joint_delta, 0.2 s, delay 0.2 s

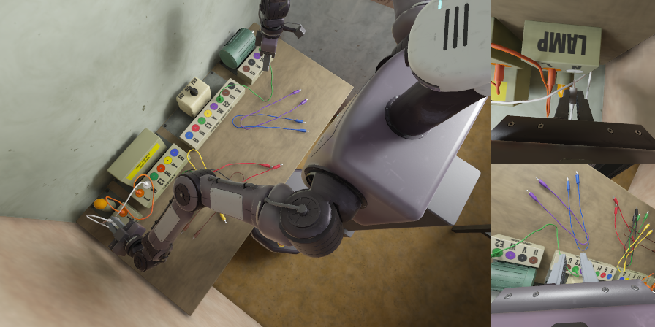R joints 94 54 -108 106 -71 13 115, 426 -203 1091, -14 21 -97, -43 87 25, 24. L joints 56 10 134 56 -7 -71 -127, 540 537 916, 93 0 -38, 0 100 0, 11. Torso joints 928. Base. Camera 173 328 1939, 11 -23 -97, -80 -59 5

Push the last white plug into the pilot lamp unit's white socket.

L497501502497499500500489 B500500500
